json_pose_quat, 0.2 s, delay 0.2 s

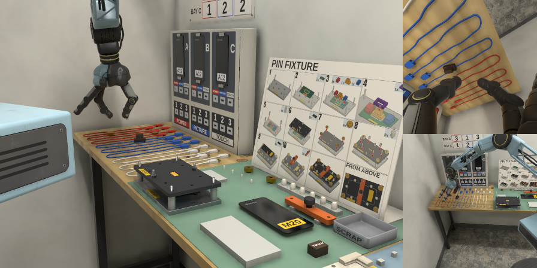R 844 446 108, 22 10 -97, -40 92 1, 32, tips 0 -29 176, 30 125 156, 0 26 178, -30 125 156. Base. Camera -135 -482 350, 83 50 -23, 52 -85 0
{"arm": {"position": [0.844, 0.446, 0.108], "rotation": [0.117, -0.204, 0.971, 0.028], "gripper": 0.032, "thumb": [0.000, -0.029, 0.176], "index": [0.030, 0.125, 0.156], "middle": [0.000, 0.026, 0.178], "ring": [-0.030, 0.125, 0.156]}, "base": [0.000, 0.000, 0.000]}

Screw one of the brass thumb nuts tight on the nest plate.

{"arm": {"position": [0.889, 0.516, 0.099], "rotation": [0.140, -0.156, 0.977, 0.026], "thumb": [0.000, -0.030, 0.175], "index": [0.030, 0.125, 0.157], "ring": [-0.030, 0.125, 0.157]}}
